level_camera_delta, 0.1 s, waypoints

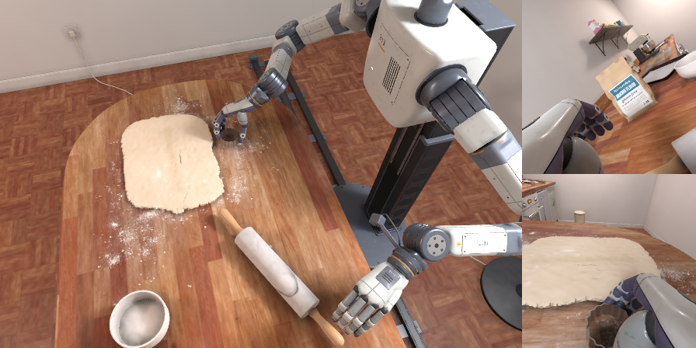R -108 915 811, -19 85 -48, -97 -11 20, 57, tips 16 10 125, 21 81 125, 3 82 125, -12 77 122, -28 79 109. L 180 818 226, -44 82 -37, 63 57 53, 62, tips 15 -8 124, 21 -85 125, 4 -85 125, -13 -85 122, -28 -88 109. Camera 949, 0 81 58, 100 1 0

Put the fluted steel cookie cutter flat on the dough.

R493470496500499500485t500514499i500492499m500495499r500499500l500500500 L500500500501500499501t500500500i500501500m500500500r500500500l500500500
